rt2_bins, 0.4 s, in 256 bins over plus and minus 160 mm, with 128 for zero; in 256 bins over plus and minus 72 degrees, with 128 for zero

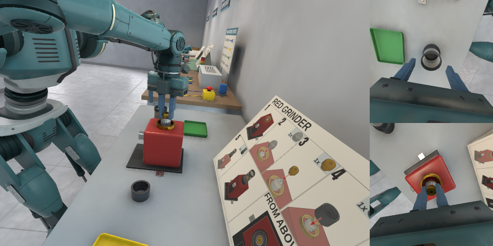R 488 -31 171, 1 0 -100, 99 -15 1, 21. L 402 198 128, 1 0 -100, -100 -6 -1, 77. Base. Camera 624 -562 408, -12 89 -43, 98 19 11

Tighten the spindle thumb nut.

0 127 128 128 128 128 128 164 128 128 128 128 128 128 77 128 128 128
